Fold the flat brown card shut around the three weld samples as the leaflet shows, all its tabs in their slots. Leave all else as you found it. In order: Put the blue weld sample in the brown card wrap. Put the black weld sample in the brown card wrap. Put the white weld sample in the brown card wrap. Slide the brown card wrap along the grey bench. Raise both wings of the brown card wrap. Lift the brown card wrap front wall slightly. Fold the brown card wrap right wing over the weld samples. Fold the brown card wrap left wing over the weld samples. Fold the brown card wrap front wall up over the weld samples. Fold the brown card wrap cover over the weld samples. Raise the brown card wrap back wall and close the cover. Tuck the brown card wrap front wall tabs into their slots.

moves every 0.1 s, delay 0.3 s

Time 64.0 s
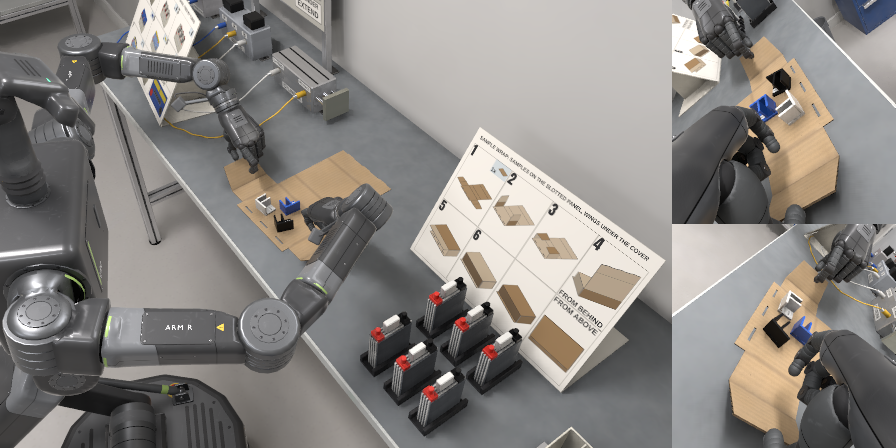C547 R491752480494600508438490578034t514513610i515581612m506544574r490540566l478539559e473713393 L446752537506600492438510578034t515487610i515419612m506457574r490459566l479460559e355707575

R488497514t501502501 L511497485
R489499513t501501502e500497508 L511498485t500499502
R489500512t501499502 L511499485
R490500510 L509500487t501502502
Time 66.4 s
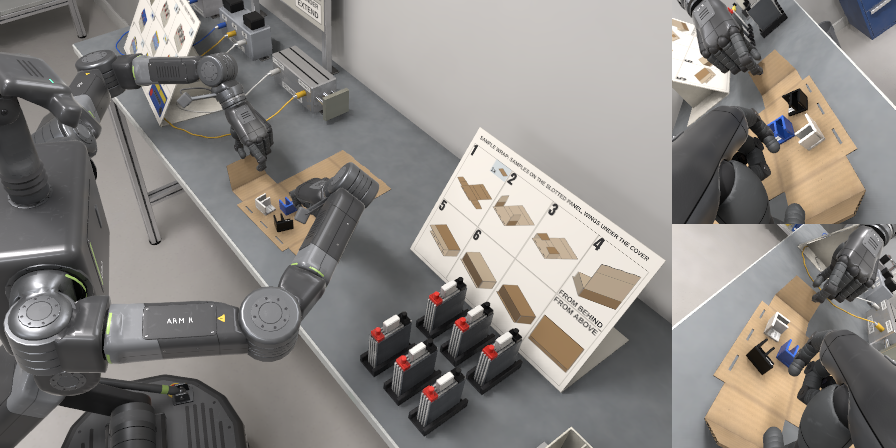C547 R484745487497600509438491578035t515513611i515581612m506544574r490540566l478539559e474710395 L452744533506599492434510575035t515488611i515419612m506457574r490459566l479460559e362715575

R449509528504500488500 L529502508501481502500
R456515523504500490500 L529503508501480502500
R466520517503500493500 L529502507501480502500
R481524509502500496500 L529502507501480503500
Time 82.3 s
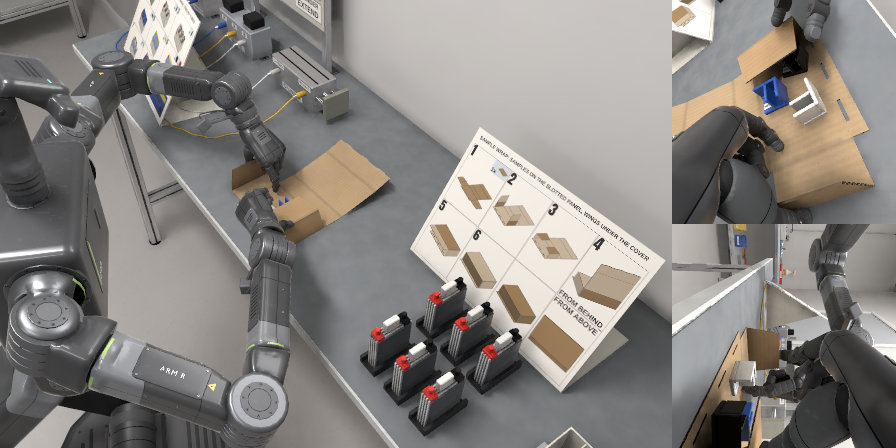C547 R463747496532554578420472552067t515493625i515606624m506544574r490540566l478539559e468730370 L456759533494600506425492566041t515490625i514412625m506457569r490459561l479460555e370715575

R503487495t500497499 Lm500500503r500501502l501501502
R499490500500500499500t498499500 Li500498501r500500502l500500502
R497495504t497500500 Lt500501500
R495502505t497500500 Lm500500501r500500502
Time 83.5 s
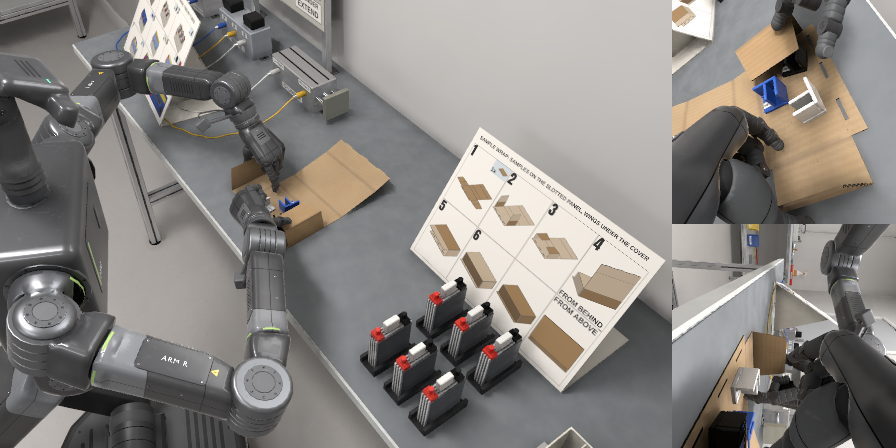C547 R460749499535554576418478553071t510488623i515606624m506544574r490540566l478539559e470726373 L456759534494600506425492566049t515498625i514410626m506457573r490460565l478460558e370715575

Rt513498501 Lm500499500
Rt515498501 Lm500500499
Rt516498500 L500504500500500501500m500500499r500500499
R501503499t517498500 L499501501496499496500t500501500i501498500r499500500
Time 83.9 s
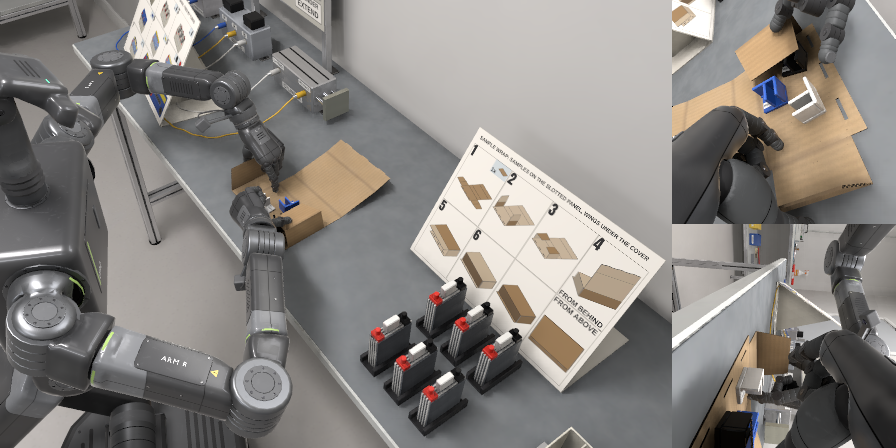C547 R460749499536554576418479553070t507489623i515606624m506544574r490540566l478539559e470726373 L456759534494600506425492566049t515497625i514410626m506456573r490460565l478460558e370715575

R501503499t518498500 L499497503492497491500t500502500i501496500m500500501r500500501l501500501
Rt519497500 L502496505493491490500t501503500i501496500m500500502r500500502
Rt519497500 L505498506495485491500t500503500
Rt519497499 L508501504497482493500t500502500
Rt520497499 L509500502497481493500
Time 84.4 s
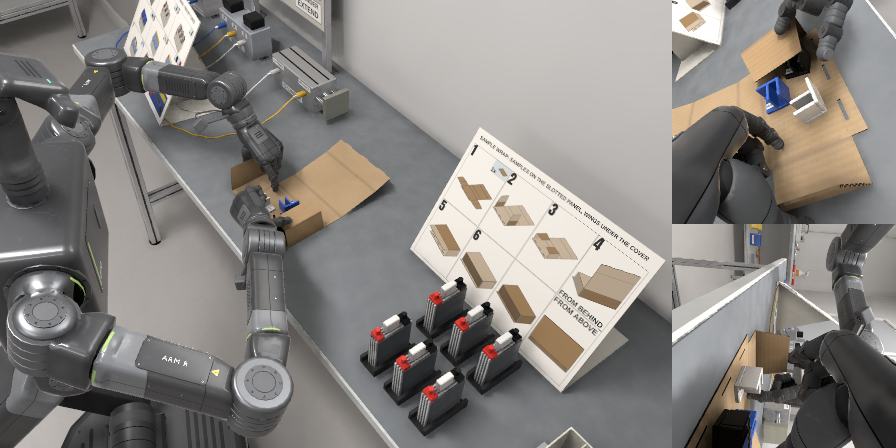C547 R461749499536554576418480553070t510489623i515606624m506544574r490540566l478539559e470725373 L456759534503600499423503563051t515498625i515408626m506457573r490460565l479460559e363711575

Rt520497499 L509499501498481493500
Rt521497499 L508497501498481493500
L505495502497481493500t501498500
Rt522497498 L503492503497481493500
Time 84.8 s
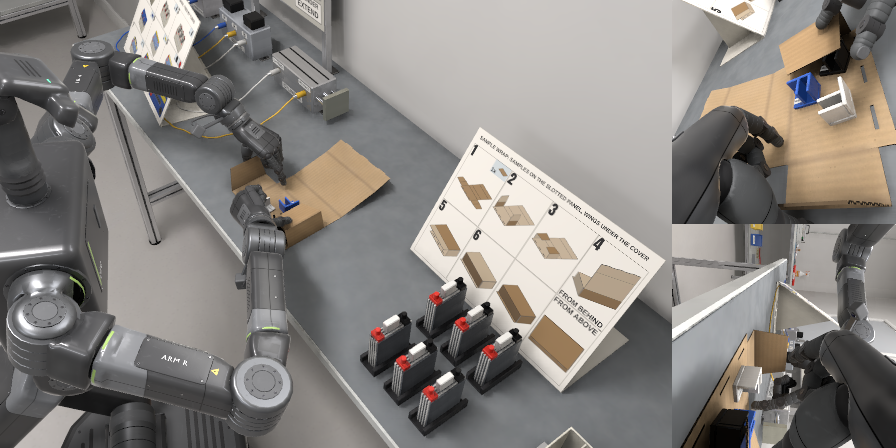C547 R461749499536553576418480553071t512489623i515606624m506544574r490540566l478539559e470725373 L459759536514599496410514542055t514501624i515406626m506457574r490460566l479460559e358708575

L502489504498481493500
R500506498 L503488502498482493500t501499500
Rt522496498 L504487499498487494500
Rt519497498 L506487496499492496500
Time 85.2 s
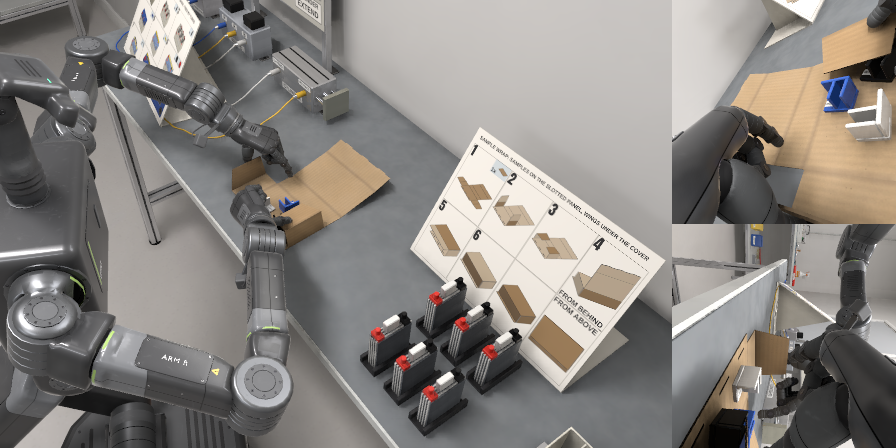C547 R461748499536553577417480553071t512489623i515606624m506544574r490540566l478539559e470725373 L461756538524597498404524516055t515501624i515406626m506457574r490460566l479460559e355706575

L507489493t502497501
Rt520497498 L507491491t503496501
Rt517497499 L508492489
L509493489t505494501
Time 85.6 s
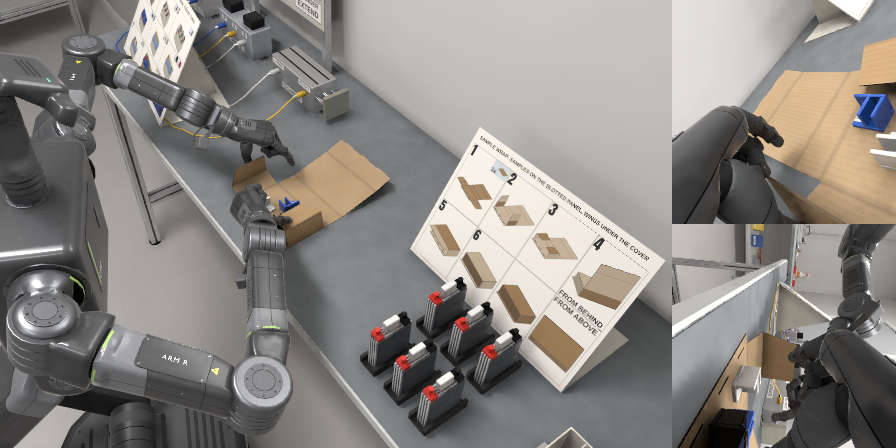C547 R461748499536553577417481553072t513488623i515606624m506544574r490540566l478539559e470725373 L462752538531595501405531500057t514503624i515406626m506457574r490460566l479460559e355706575

Rt516497499 L510494488
Rt516498499 L510496487t507493501
Rt515498499 L511498486499499500500t507492502
Rt513498500 L512501486t508492502
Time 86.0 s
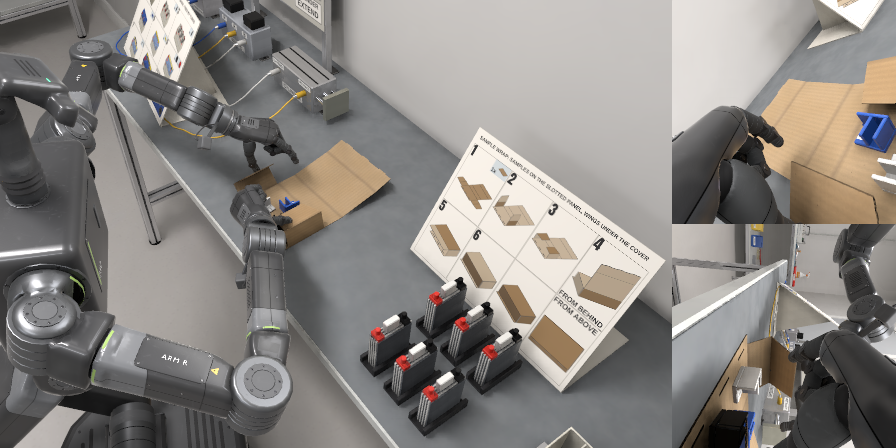C547 R461749499536553577417480553072t511488623i515606624m506544574r490540566l478539559e470725373 L465748534531595501405531500057t512504624i515406626m506457574r490460566l479460559e361711575

Rt510498500 L512504487
Rt509498500 L511505488t505497500
Rt513497499 L509503489t502500500
Rt512497499 L507503490t500501500
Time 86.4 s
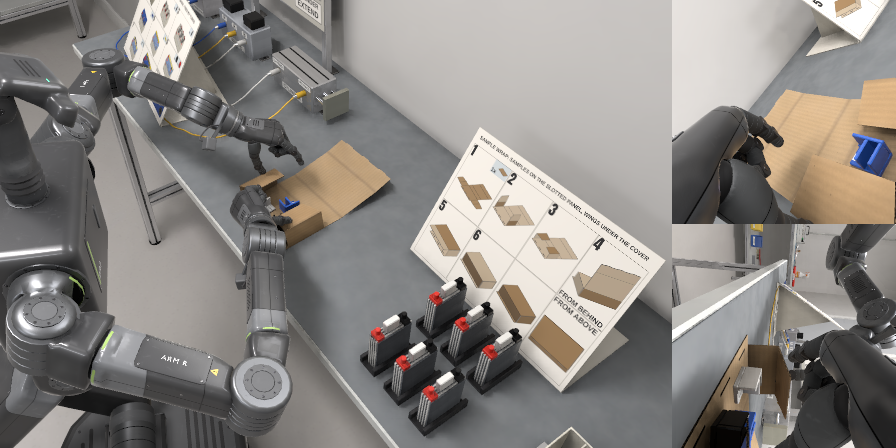C547 R461749499536554577417480553071t510488623i515606624m506544574r490540566l478539559e470726373 L469747529531595501405531499051t517497625i515406626m506457574r490460566l479460559e368717575

Rt511497499 L502496497t499502500
Rt507498499 L497488504t499502500
Rt511497499 L496484505t499502499
R500504499500501502500t510497499 L498487501t498502499
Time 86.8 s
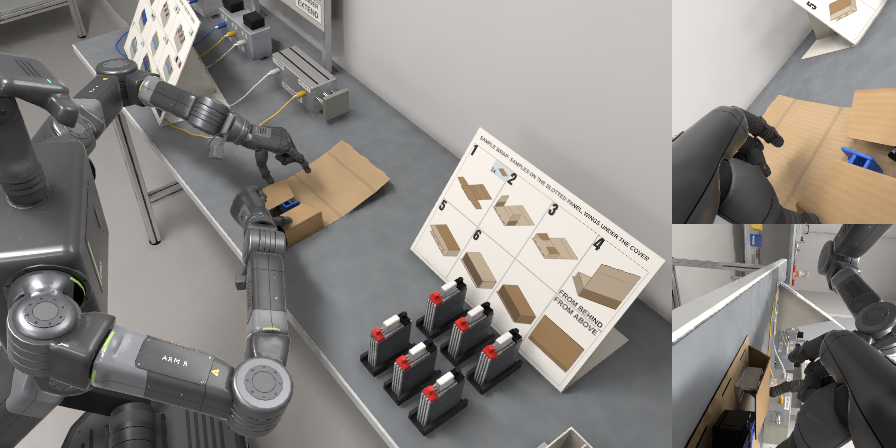C547 R461749499536554576418480553071t509489622i515606624m506544574r490540566l478539559e470725373 L472748526531595501405531499051t519497625i515406626m506457574r490460566l479460559e372720574

R501504501499505501500t510497500 L502493497t498502499
R501504503499509501500 L505498494t498501500
R501505505498513500500t510497500 L506504493e508503499
R501507506497515498500 L504509494t499500500
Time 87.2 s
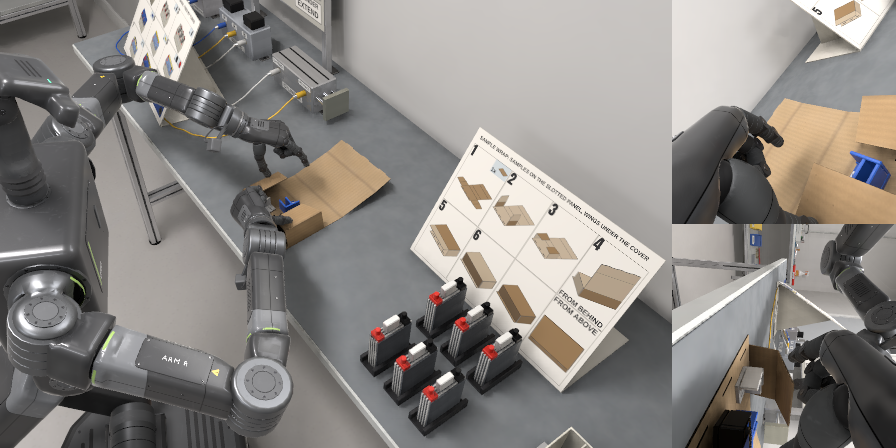C547 R461749499537554576418480554070t508489622i515606624m506544574r490540566l478539559e471725374 L471743527531595501405531498053t517500624i515406626m506457574r490460566l479460559e371718574

R503507506496515496500t510498500 L502510496
R503508505495514496500 L501509498t499500500
R503508503494511496500
R502508502494507496500t511499500
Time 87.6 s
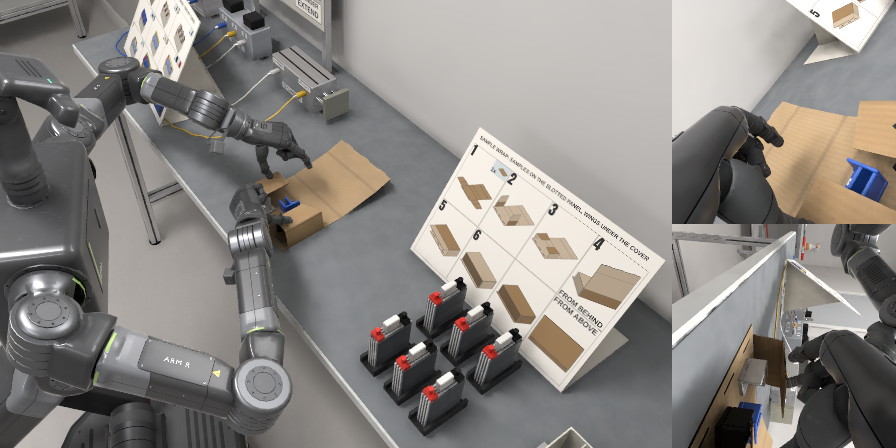C547 R462751501551555566428485568071t507488622i515606624m506544574r490540566l478539559e467735379 L473745525531595501405531499054t516500624i515406626m506457574r490460566l479460559e374719574

R501506500496504498500 Lt498503500
hold
Lt498504500
Rt510500501
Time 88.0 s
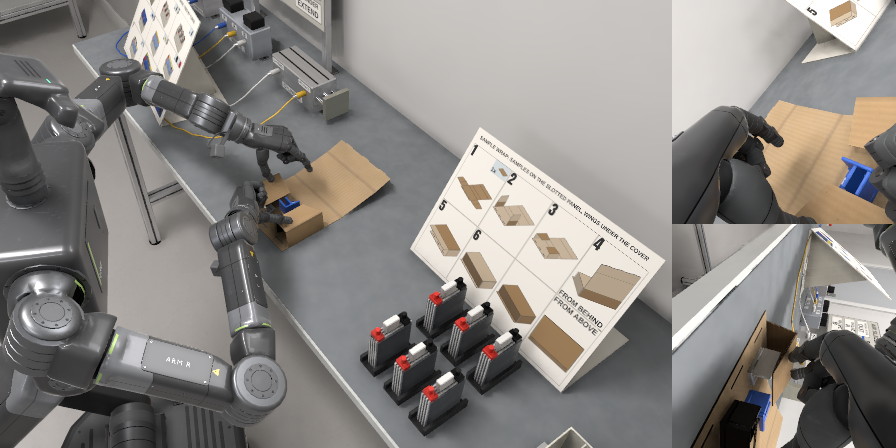C547 R463752503563555555436497577072t507488622i514606623m506544574r490540566l478539559e466739384 L473746525531595501405531498052t516499625i515406626m506457574r490460566l479460559e374720574

Ri503499501 Lt497505499
Rt510501501 L500505501t497510499i500495500
R501505499499501501500i504499501 L498504503t497517496i500489498
R501505499499501500500 L498501506500501500500t497521494i500490498
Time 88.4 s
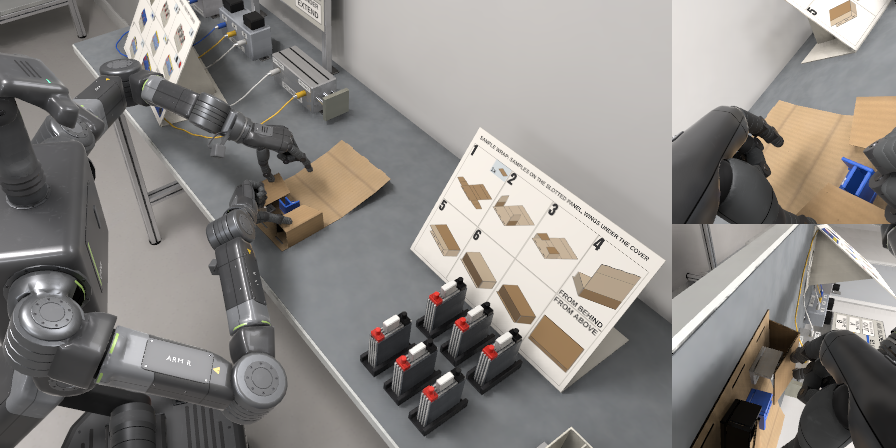C547 R463752503564555554437497577072t507487621i513606623m506544574r490540566l478539559e466739385 L473746525531595501405531498052t516499625i515406626m506457574r490460566l479460559e374720574

Ri504498501 L502492509501502501500t498522492
R500505499499501501500t510502501i503498501 L509484512501505502500t501518493
Ri502498501 L519485517502510505500t502503499
R501504498 L526493522503514507500t502493504
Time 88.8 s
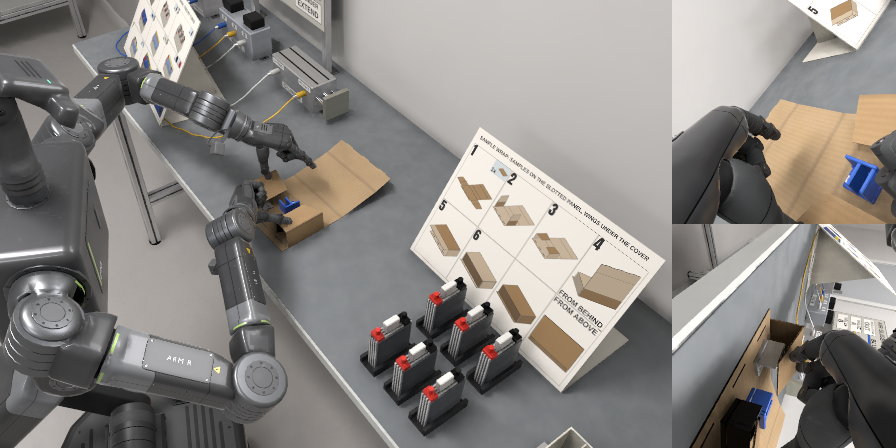C547 R463753503565555553437498578073t507487621i516606624m506544574r490540566l478539559e466739385 L473745527530595501405530500075t513515621i515395624m506457574r490460566l479460559e373718574

Rt510503502 L528499524504516508500t502491505
L528500524504516508500
L527501524504516509500
L527501524504516509500
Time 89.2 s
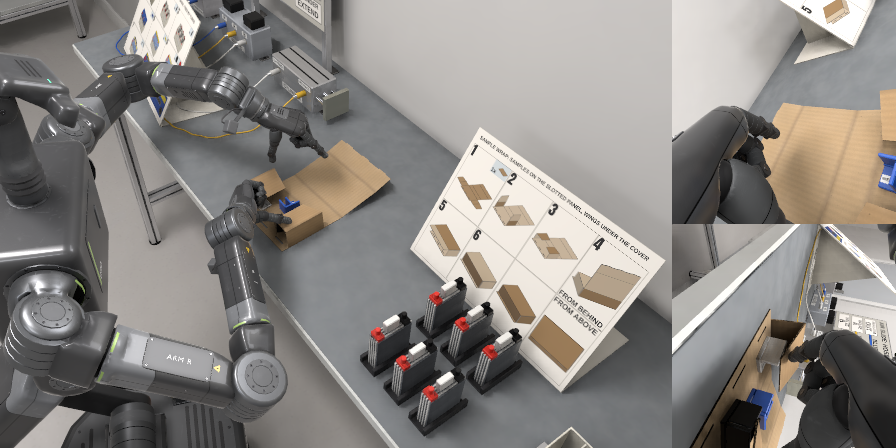C547 R463753503565555553437499578072t508488621i516606624m506544574r490540566l478539559e466739385 L481741536521598500404521517075t515515622i515395624m506457574r490460566l479460559e380717574

L527501524504516508500
L528501524504516508500
Rt510504502i501499501 L528501524505516508500
Rt510504501 L527501524505516509500
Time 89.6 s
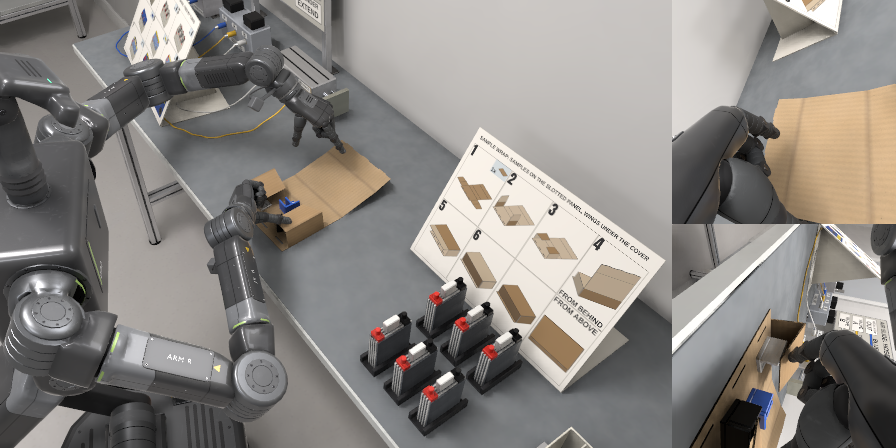C547 R463753503565555553438499578072t508488622i516605624m506544574r490540566l478539559e466739385 L492742546508600501409507540072t515512623i515395624m506457574r490460566l479460559e394718570

L525501522504514508500
Rt511504501 L523502520504513507500
Rt512503501 L519513517504512506500
Ri501501500 L515526514503510505500
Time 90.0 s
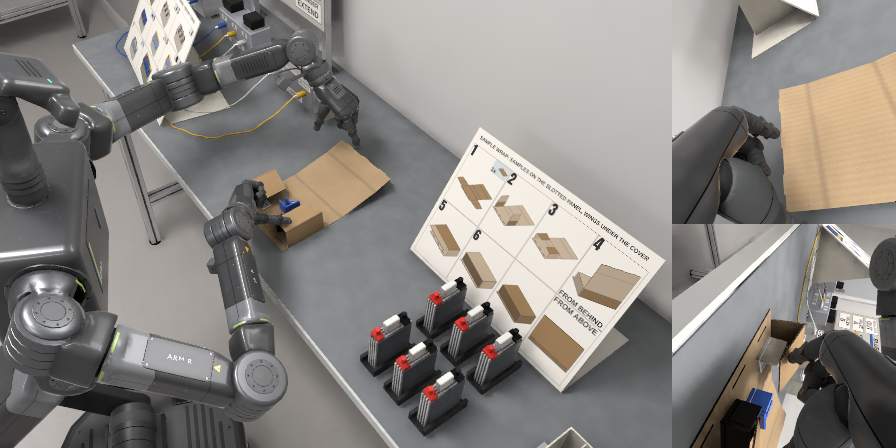C547 R463753503565555552438499578071t508488622i515604624m506544574r490540566l478539559e465739385 L501743555498600505418496557072t515512623i515395624m506457574r490460566l479460559e409716563

Rt508502501i501502499 L509534509502506503500
Rt510501501 L502532504502502501500
Ri501502499 L497522500
Rt511500501i501503499 L493508496
